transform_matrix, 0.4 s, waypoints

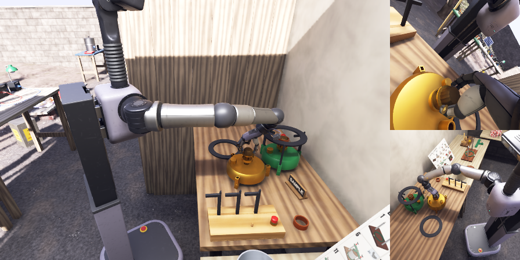R 510 -261 141, 0 0 -100, -78 63 0, 45, tips 12 10 104, 20 68 106, 5 68 105, -8 33 55. Base. Camera -122 -831 697, 46 75 -48, 85 -53 -1
matrix: -0.627 -0.779 0.004 0.510 -0.779 0.627 0.003 -0.261 -0.005 -0.001 -1.000 0.141; gripper: 0.045; thumb: 0.012 0.010 0.104; index: 0.020 0.068 0.106; middle: 0.005 0.068 0.105; ring: -0.008 0.033 0.055
base: 0.000 0.000 0.000

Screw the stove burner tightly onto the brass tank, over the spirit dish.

matrix: 0.291 -0.957 0.002 0.510 -0.957 -0.291 -0.005 -0.262 0.005 0.000 -1.000 0.142; thumb: 0.011 0.010 0.104
base: 0.000 0.000 0.001
